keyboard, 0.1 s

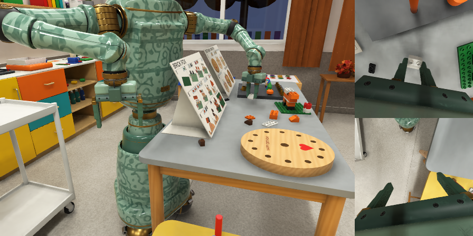R -176 258 659, 0 100 1, 99 0 12, 110. L 388 332 1214, 0 100 0, 71 0 -70, 30. Base. Camera 1110, -1 35 94, 100 1 0

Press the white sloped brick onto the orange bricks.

L> d5 r8 s7 e6 x10
